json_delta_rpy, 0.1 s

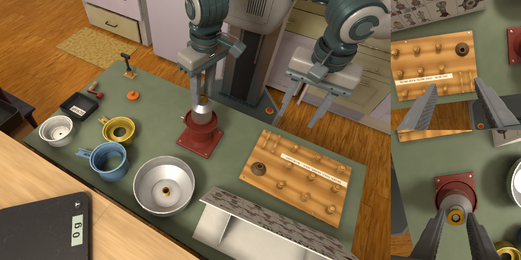R 540 58 209, 0 0 -100, 96 -28 0, 37. L 511 311 246, 0 0 -100, 1 -100 0, 63. Base. Camera 970 275 716, -51 -28 -82, -50 87 2

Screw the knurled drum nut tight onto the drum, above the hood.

{"right": {"position": {"x": -0.2, "y": 0.1, "z": 0.4}, "rotation": {"roll": 0.0, "pitch": 0.0, "yaw": 3.2}}}
